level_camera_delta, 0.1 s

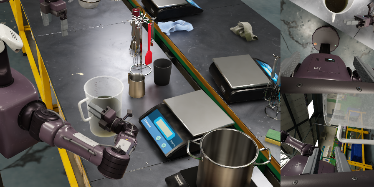R -193 1192 1530, -79 -19 58, -1 95 30, 30. L -321 821 1563, 0 100 0, 71 0 -71, 110. Camera 1429, 1 59 81, 100 -2 0

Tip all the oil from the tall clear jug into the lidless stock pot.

R501538509489514495500 L500500500500500500500
